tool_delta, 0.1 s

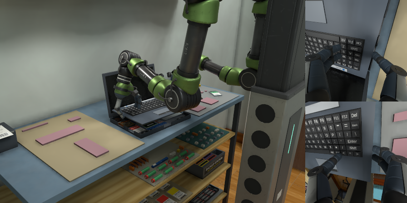R 113 512 1373, -22 96 -20, 71 30 64, 72, tips 0 -44 146, 12 45 147, -12 45 147. L -94 513 1217, 22 95 20, -71 30 -64, 72, tips 0 46 144, 12 -43 145, -12 -43 145. Base. Camera 1441, 1 36 93, 100 -2 0

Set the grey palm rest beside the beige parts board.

R500490502501500500485t500500500i500484499m500485499 L501502499501500500485t500481499i500500501m500500501 B500500500
